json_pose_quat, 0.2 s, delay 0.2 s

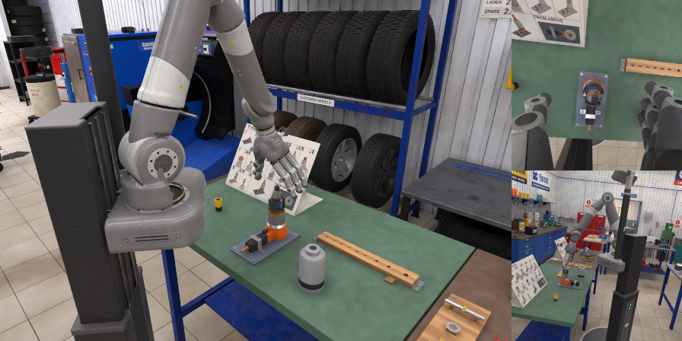R 390 309 226, 21 13 -97, 66 -75 4, 152, tips 0 -90 176, 30 88 178, 0 87 178, -30 88 179. Base. Camera 229 -784 752, 8 91 -40, 100 -9 -2
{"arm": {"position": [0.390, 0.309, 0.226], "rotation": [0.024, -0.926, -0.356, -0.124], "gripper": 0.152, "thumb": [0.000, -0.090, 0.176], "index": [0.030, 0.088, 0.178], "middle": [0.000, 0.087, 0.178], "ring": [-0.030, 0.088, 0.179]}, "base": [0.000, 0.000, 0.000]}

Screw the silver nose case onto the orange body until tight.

{"arm": {"position": [0.397, 0.286, 0.232], "rotation": [0.039, -0.876, -0.468, -0.109], "gripper": 0.120, "thumb": [0.000, -0.075, 0.177], "index": [0.030, 0.067, 0.178], "middle": [0.000, 0.067, 0.178], "ring": [-0.030, 0.068, 0.178]}}
